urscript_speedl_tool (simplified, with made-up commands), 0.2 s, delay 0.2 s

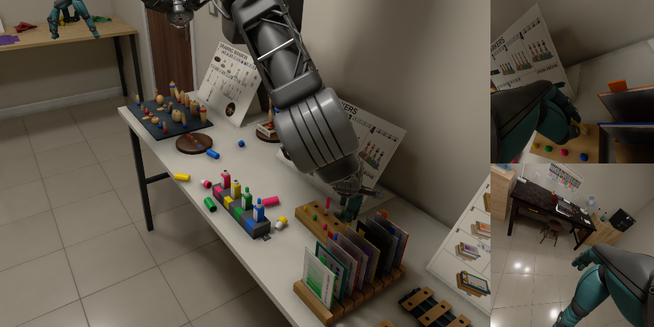R -485 283 1112, 0 100 0, -100 0 -2, 96, tips 15 -12 123, 23 106 124, 6 106 125, -10 40 66. L 296 686 795, -1 100 -3, -46 -3 -89, 0, tips 15 -37 123, 24 -55 126, 6 -49 124, -10 -40 62. Base. Camera 1585, 1 54 84, 100 -1 0

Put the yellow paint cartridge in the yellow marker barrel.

right: speedl(in_tool([0.000, 0.000, 0.000, 0.00, 0.00, 0.00]), a=5)
right: rq_move(0)
right: set_thumb([0.000, 0.000, 0.000])
right: set_index([0.000, 0.000, 0.000])
right: set_middle([0.000, 0.000, 0.000])
right: set_ring([0.000, 0.000, 0.000])
left: speedl(in_tool([-0.003, 0.006, -0.111, 0.00, 0.01, -0.09]), a=5)
left: rq_move(255)
left: set_thumb([0.000, 0.000, 0.000])
left: set_index([0.000, 0.000, 0.000])
left: set_middle([0.000, 0.000, 0.000])
left: set_ring([0.000, -0.005, -0.008])
set_base([0.000, 0.000, 0.00])
